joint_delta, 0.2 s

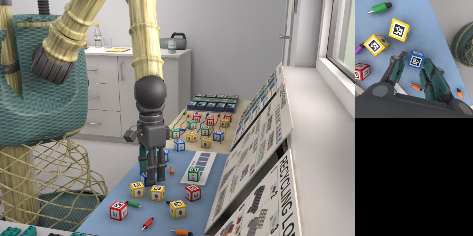R joints 150 23 -61 123 35 -27 -104, 316 -708 732, 0 -1 -100, -16 99 -1, 42. Torso joints 432. Base. Camera 111 -1584 1168, 29 91 -29, 95 -30 0

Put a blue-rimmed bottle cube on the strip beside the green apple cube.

R500500500500500499500479
